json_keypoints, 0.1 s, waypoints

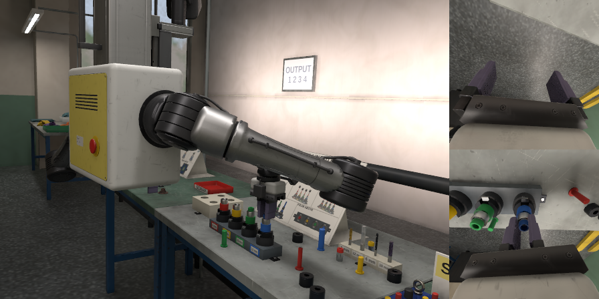R 397 -137 124, 0 0 -100, 9 -100 0, 17. L 257 368 118, 0 0 -100, 0 -100 0, 94. Base. Camera -395 -918 458, 62 78 -13, 78 -62 4
{"right": {"points": [396.6, -137.0, 244.4, 395.0, -118.1, 124.5, 398.5, -155.4, 124.4]}, "left": {"points": [256.7, 368.5, 237.8, 256.6, 311.5, 117.8, 256.6, 425.5, 117.8]}, "base": [0.0, 0.0, 0.000]}

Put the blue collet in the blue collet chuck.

{"right": {"points": [396.2, -137.3, 242.4, 394.2, -109.6, 122.5, 399.2, -163.8, 122.3]}, "left": {"points": [256.6, 368.7, 238.8, 256.5, 311.7, 118.8, 256.5, 425.7, 118.8]}, "base": [-0.1, -0.1, 0.000]}
